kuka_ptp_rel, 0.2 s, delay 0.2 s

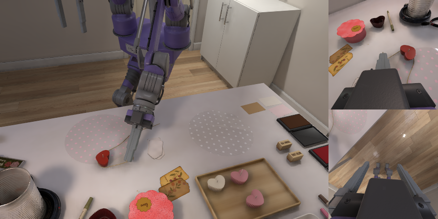R joints -22 31 64 -4 81 22, 519 33 271, 0 0 -100, 0 -100 0, 80. L joints 17 50 111 16 27 -16, 756 400 30, 79 14 -59, 17 -98 0, 0. Torso joints 216. Camera 1115 667 583, -70 -32 -64, -44 90 5

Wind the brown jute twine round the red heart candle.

L: PTP_REL {A1 -1.28, A2 -5.32, A3 4.55, A4 -2.37, A5 -0.33, A6 2.67}
